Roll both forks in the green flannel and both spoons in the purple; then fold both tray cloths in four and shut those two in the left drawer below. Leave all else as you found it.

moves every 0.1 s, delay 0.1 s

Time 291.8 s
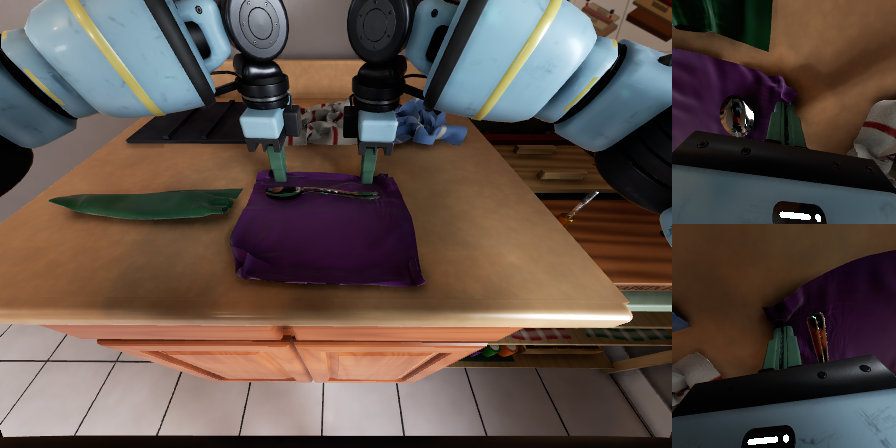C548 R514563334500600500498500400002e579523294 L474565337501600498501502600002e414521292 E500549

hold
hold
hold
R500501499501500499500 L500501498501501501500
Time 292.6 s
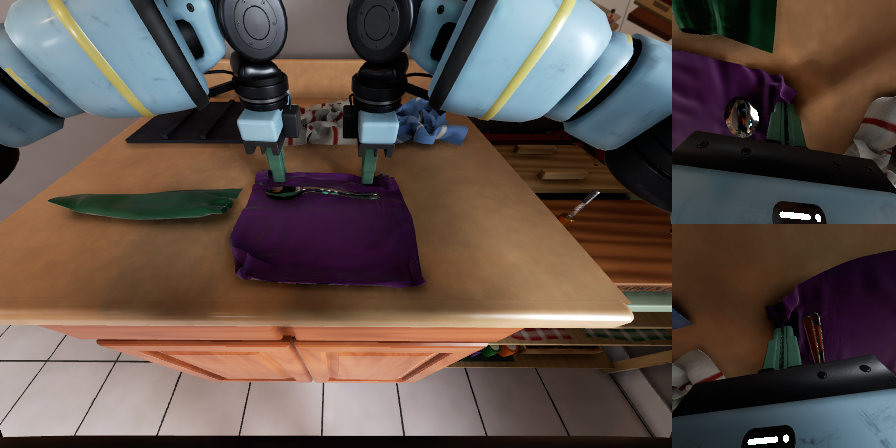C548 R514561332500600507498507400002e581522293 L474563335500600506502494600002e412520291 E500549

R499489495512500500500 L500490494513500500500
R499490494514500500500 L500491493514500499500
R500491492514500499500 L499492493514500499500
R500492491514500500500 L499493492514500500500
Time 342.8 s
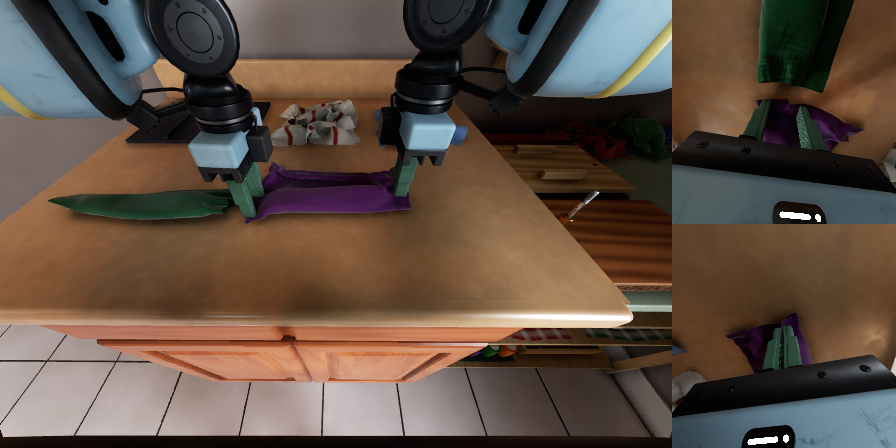C548 R525558320500600499499499400002e594509285 L466564319500600497502503600038e400511283 E500549

hold
L500501500
L500502500
L500502500
L500503500
hold
hold
hold
L500504500
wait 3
L500503500499500500500
L500503499499500500493
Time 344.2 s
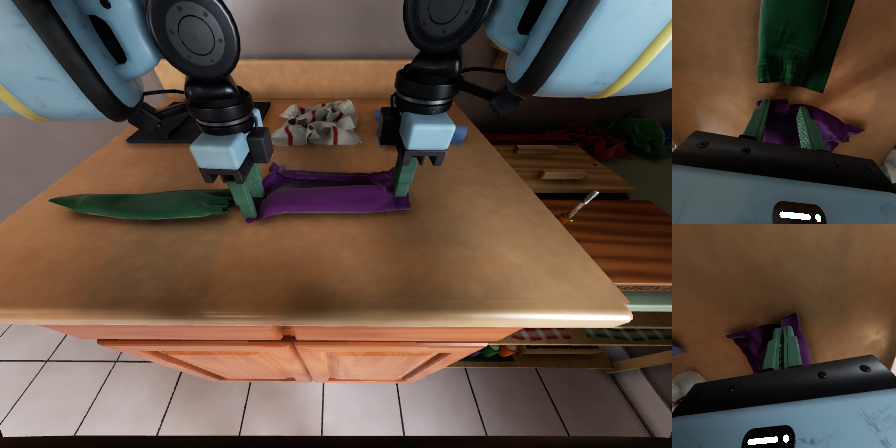C548 R525558320500600499499499400002e594509285 L467564319500600497502503600038e400511283 E500549

hold
hold
hold
L500504500500500501495
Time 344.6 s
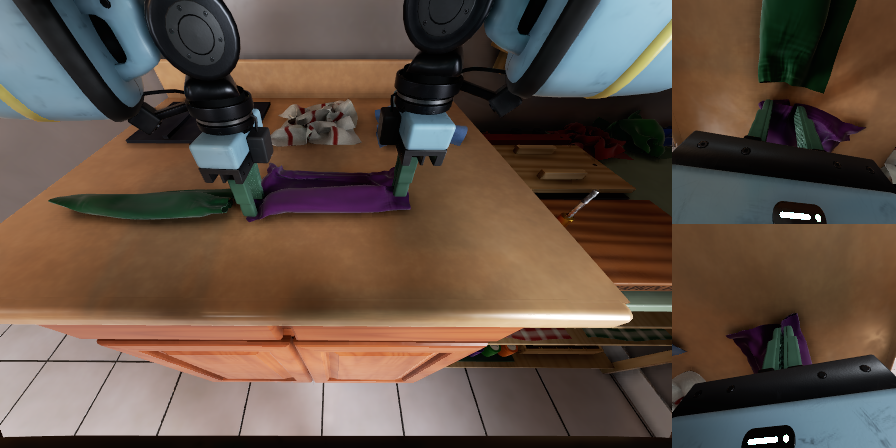C548 R525558320500600499499499400002e594509285 L467564318501600497502503600032e400511283 E500549

hold
hold
R500500501 L499503500
L499503500500500500494
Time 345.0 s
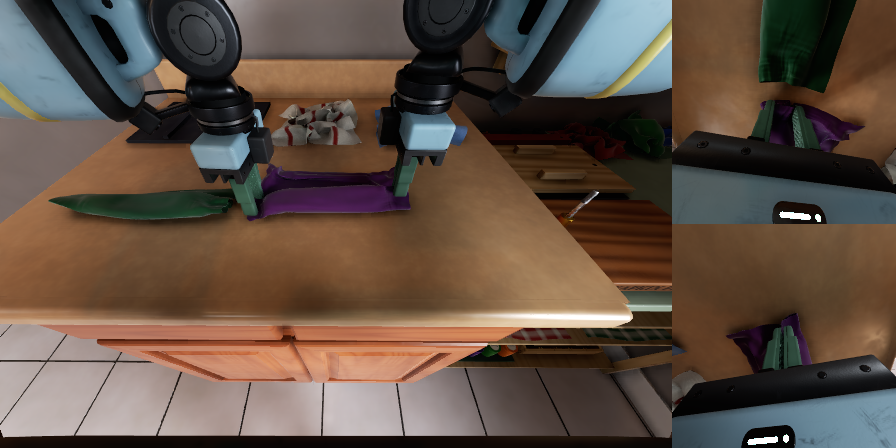C548 R525558320500600499499499400002e594509285 L467564318500600497502503600027e400511283 E500549

hold
L500504500
hold
L500504500500500500495
hold
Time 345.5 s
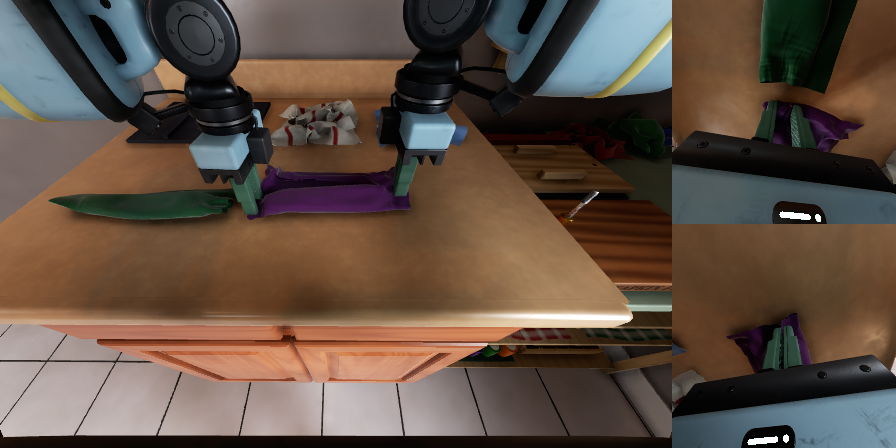C548 R525558320500600499499499400002e594509285 L467564318500600497502503600016e400511283 E500549

hold
L499503500
L499503500500500501494
hold
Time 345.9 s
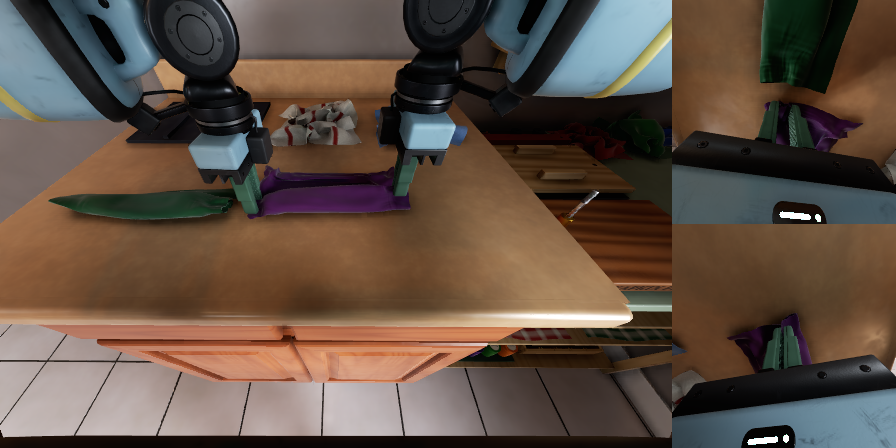C548 R525558320500600499499499400002e594509285 L466564318500600496502504600011e400511283 E500549

L500504501
L500504501500500500500
L500504500500500500497
L500503500500500500497
hold
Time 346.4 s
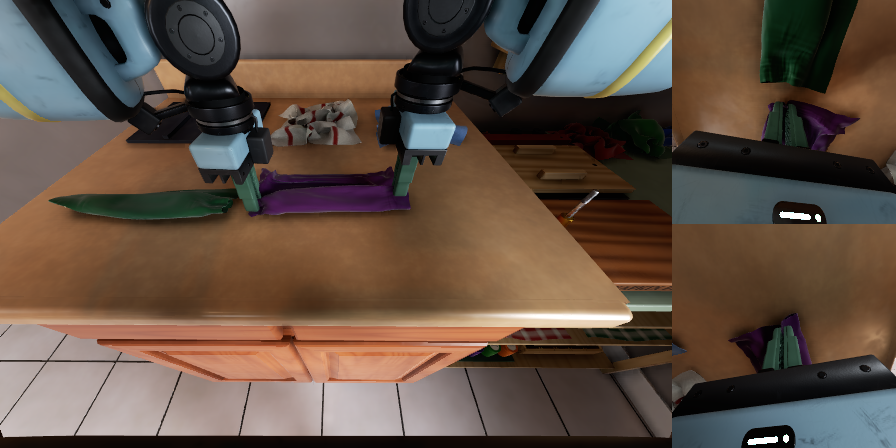C548 R525558320500600499499499400002e594509285 L467564318500600496502504600006e400511283 E500549

hold
L499504500500500500495
hold
hold
hold
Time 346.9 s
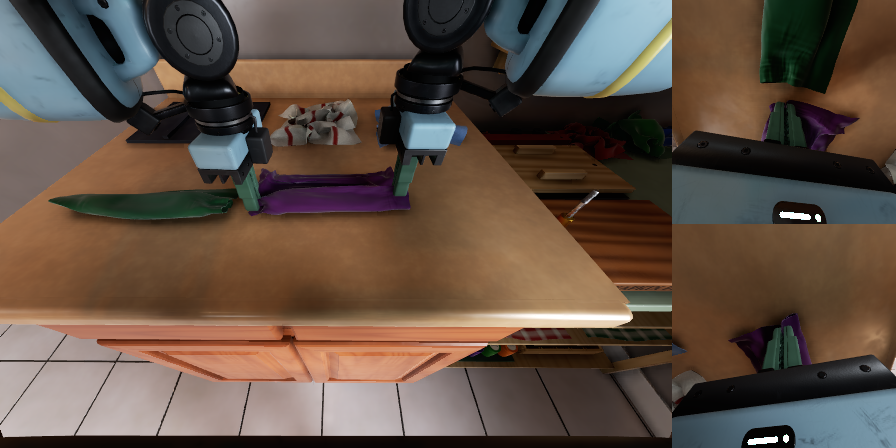C548 R525558320500600499499499400002e594509285 L467564318501600496502503600003e400511283 E500549

hold
hold
L500503499
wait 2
R500499499 L500501500500500501500
R500498498 L500498499
R500497498 L500495499
R500497497501501500500 L500491499501500501500
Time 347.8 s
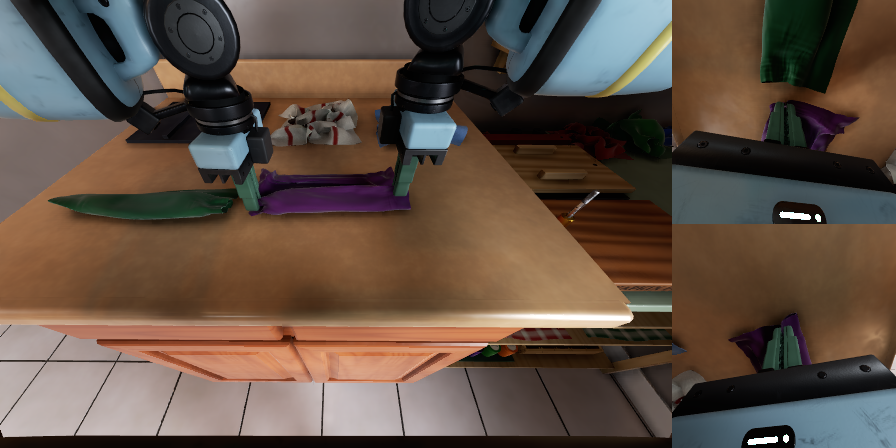C548 R525557319500600499499499400002e594508284 L467563317500600497502503600003e400511283 E500549

R500495495 L501489498
R500493495 L501488497
R500492494 L500488497
R500492494 L500488496
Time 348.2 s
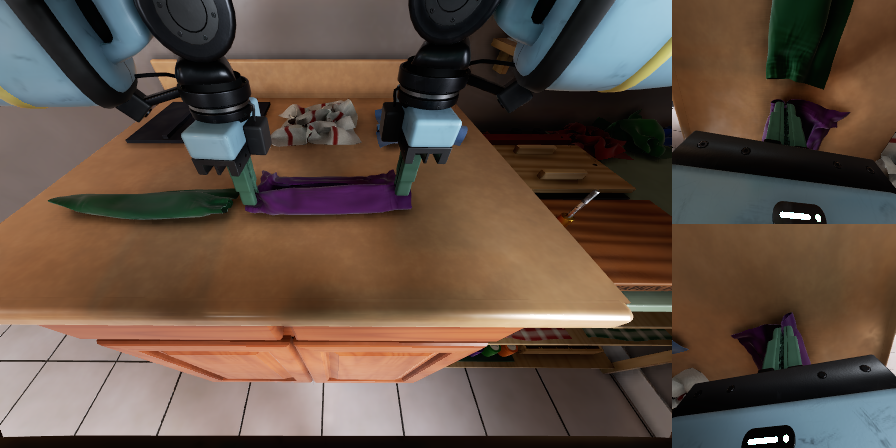C548 R525555317500600500498500400002e595507284 L467558317499600497502503600003e400509282 E500549

R500491493 L500488495
R500490493 L500489495
R500490494 L500490495
R501491494 L500491495
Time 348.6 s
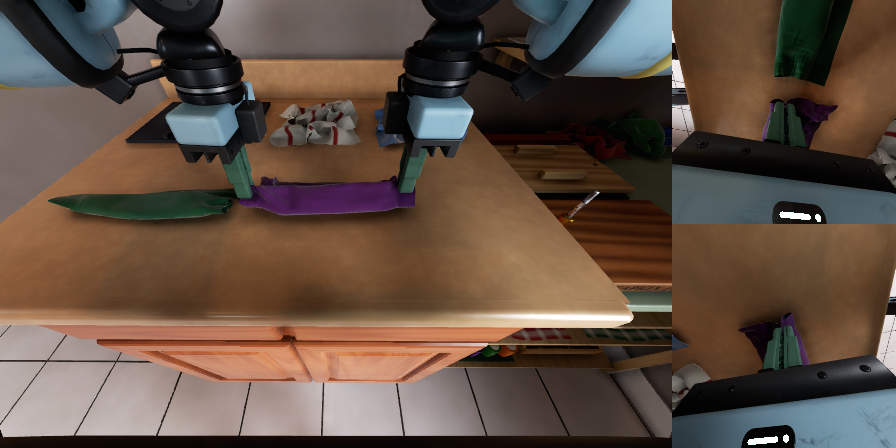C548 R525551314500600500498500400002e595505282 L467554315499600497501503600003e400507281 E500549

R501493495 L500493496
R500495497 L500494497e500494497
R500497498
R500499499
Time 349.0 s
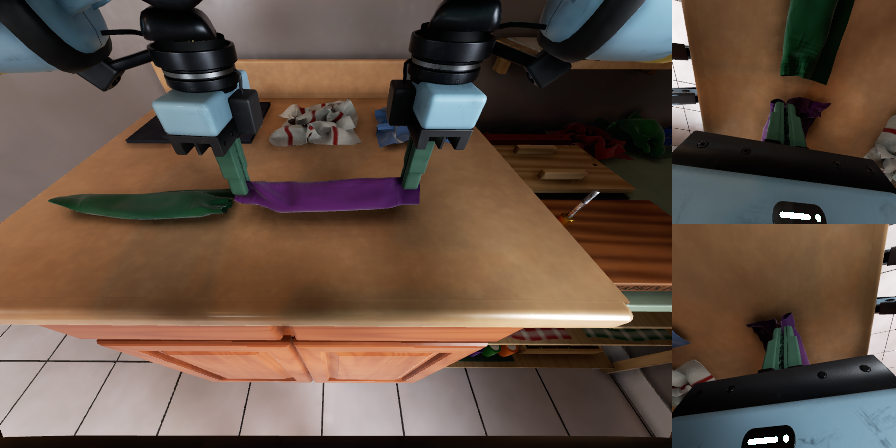C548 R525548313500600500498500400002e596504282 L467550313499600497502503600003e400505280 E500549

hold
hold
hold
R500496498 L500496498
R500492496 L500491496
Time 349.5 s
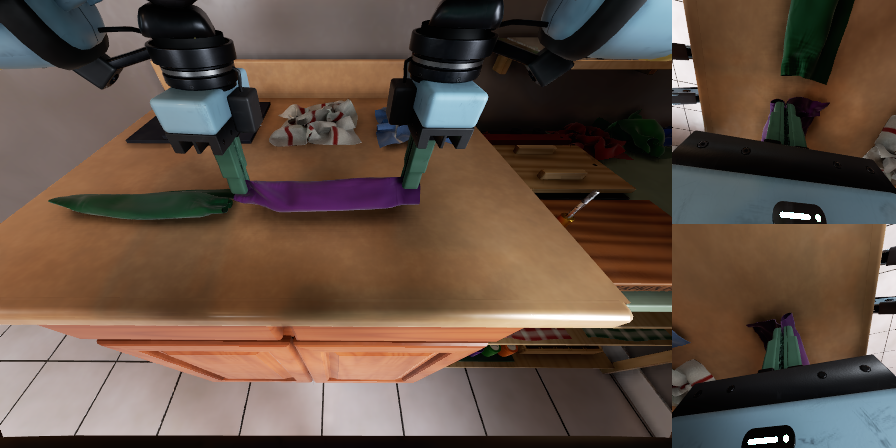C548 R525548312500600499498499400002e596504282 L467551313499600497502503600003e400505280 E500549

R500488493 L500486493
R500485490e501490494 L500483491
R500484487e502489493 L500483488
R501485485499499500500e503491493 L500485485
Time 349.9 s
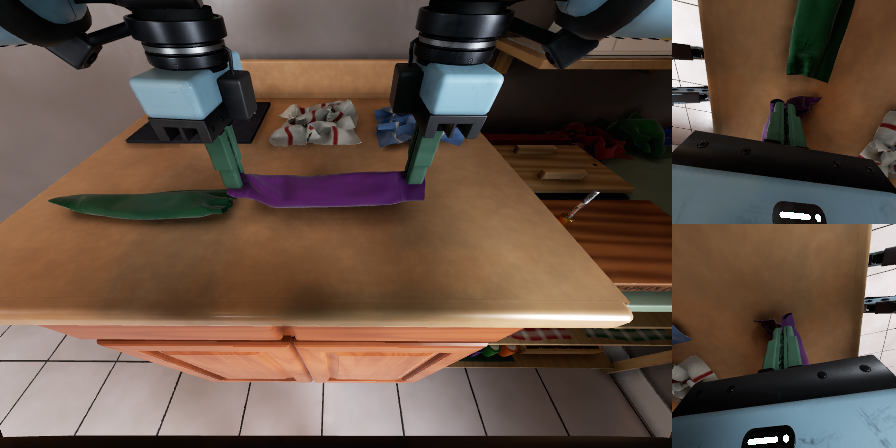C548 R525543309500600500498500400002e596500279 L467544310500600497502503600003e400502278 E500549

R501487482 L500486482
R500489480 L500488480500500500500
R500491478 L500491478
R500493478e506500497 L500494478
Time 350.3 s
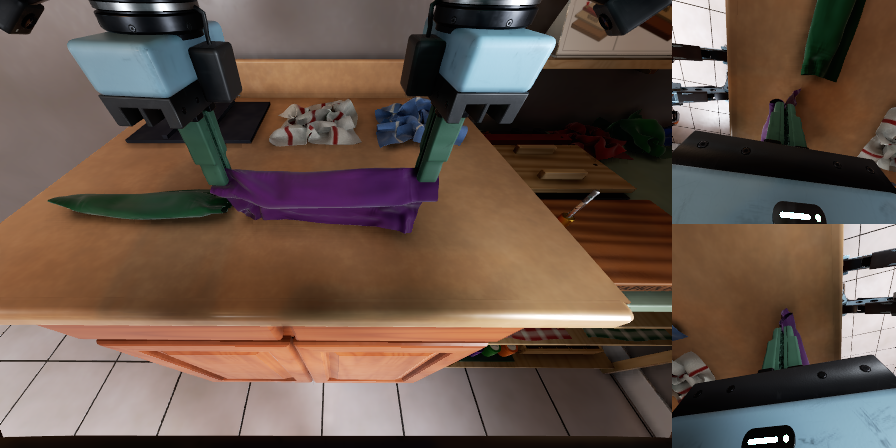C548 R526537301500600499499499400002e598497277 L467538302500600498502502600003e398499275 E500549

R501495479e505504500 L500496479500500500500
R501498480e505503499 L500497481e496503499
R500499483 L500499484e497505501
R500499488 L500500488
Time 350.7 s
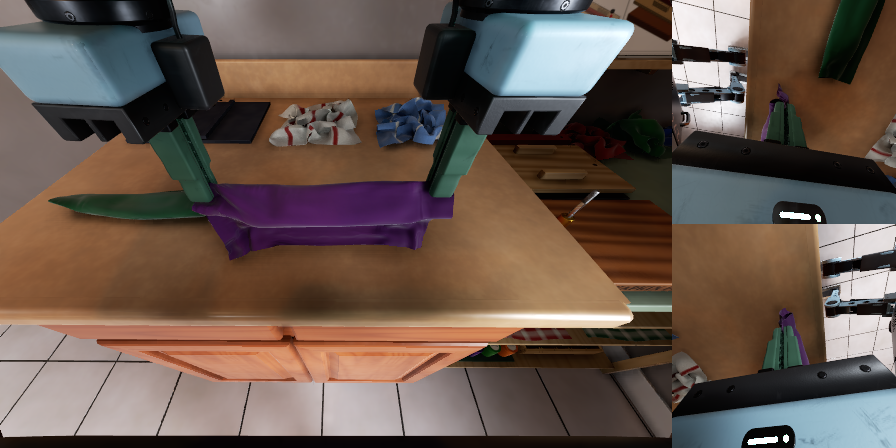C548 R526536292500600499499499400002e600498276 L467537293500600498502502600003e396499274 E500549

R500499494 L500499493
hold
hold
hold
